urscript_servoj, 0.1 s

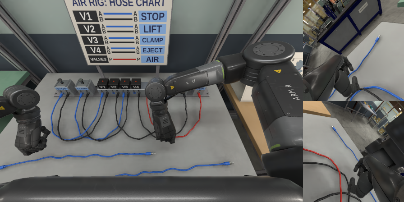R joints 92 17 -110 111 -63 83 63, 244 -57 928, 3 5 -100, -92 -39 -5, 10, tips 17 29 107, 17 65 108, 6 43 74, -10 40 66, -21 39 59. L joints 103 89 -121 117 -87 105 20, 205 456 927, 4 -2 -100, 99 -17 4, 9, tips 18 -30 107, 18 -65 108, 6 -44 74, -10 -40 66, -21 -39 59. Torso joints 344. Base. Head 0 54. Camera 69 3 1425, 58 0 -82, 0 -100 0
servoj([1.6083, 0.3017, -1.9134, 1.9453, -1.0980, 1.4483, 1.1061]) # right
rq_move(229) # right
set_thumb([0.017, 0.029, 0.107]) # right
set_index([0.017, 0.065, 0.108]) # right
set_middle([0.006, 0.043, 0.074]) # right
set_ring([-0.010, 0.040, 0.066]) # right
set_little([-0.021, 0.039, 0.059]) # right
servoj([1.7907, 1.5531, -2.1165, 2.0503, -1.5177, 1.8381, 0.3473]) # left
rq_move(230) # left
set_thumb([0.018, -0.030, 0.107]) # left
set_index([0.018, -0.065, 0.108]) # left
set_middle([0.006, -0.044, 0.074]) # left
set_ring([-0.010, -0.040, 0.066]) # left
set_little([-0.021, -0.039, 0.059]) # left
set_torso([0.344])
set_base([0.000, 0.000, 0.0000])
set_head([-0.0011, 0.9438])

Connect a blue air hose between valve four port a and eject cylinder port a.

servoj([1.5868, 0.2315, -1.9075, 1.9350, -1.0611, 1.3642, 1.2696]) # right
set_index([0.017, 0.065, 0.107]) # right
set_ring([-0.010, 0.040, 0.067]) # right
set_little([-0.022, 0.039, 0.059]) # right
servoj([1.7807, 1.6856, -2.0899, 1.9394, -1.5527, 1.8814, 0.2632]) # left
rq_move(229) # left
set_thumb([0.018, -0.029, 0.106]) # left
set_index([0.017, -0.065, 0.108]) # left
set_ring([-0.010, -0.040, 0.065]) # left
set_base([0.000, 0.000, 0.0003])
set_head([-0.0033, 0.9428])
